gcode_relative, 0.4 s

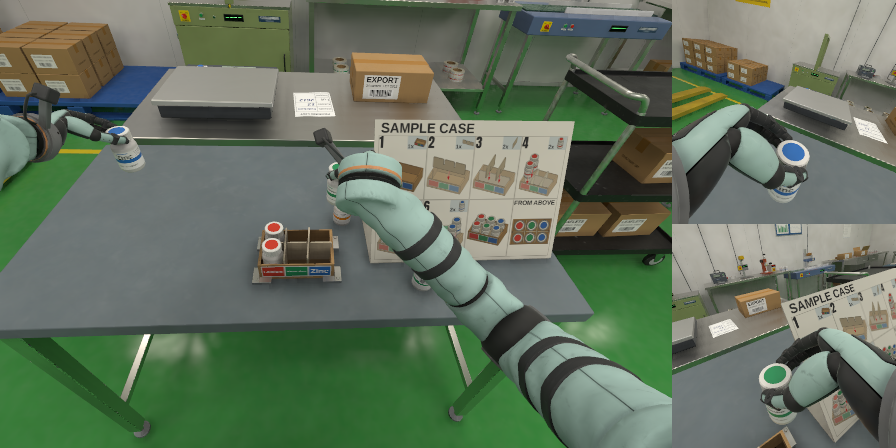R 619 -202 223, 72 32 -62, 41 -91 0, 33, tips 12 16 104, 17 61 105, 3 62 105. L 768 167 261, 39 -74 -54, -88 -47 0, 33, tips 12 -14 105, 17 -59 105, 3 -60 105. Base. Head -18 36. Camera 157 -27 569, 67 -25 -70, -30 -95 5

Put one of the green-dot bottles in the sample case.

T1 G91 G1 X39.1 Y56.1 Z-51.5 A-0.2 B-0.2 C3.7 S18.3
T2 G91 G1 X0.0 Y0.3 Z0.0 A0.0 B0.0 C0.0 S17.9
